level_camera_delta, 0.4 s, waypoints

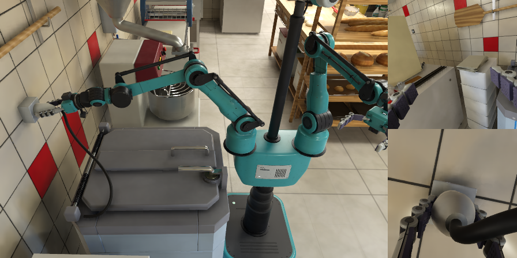R -652 715 1044, -97 26 0, 0 0 -100, 57. L 511 584 699, -80 7 -59, -60 -4 80, 116. Camera 1206, 0 62 79, 100 0 0

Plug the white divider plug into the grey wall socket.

R508496501500500500536 L500500500500500500500
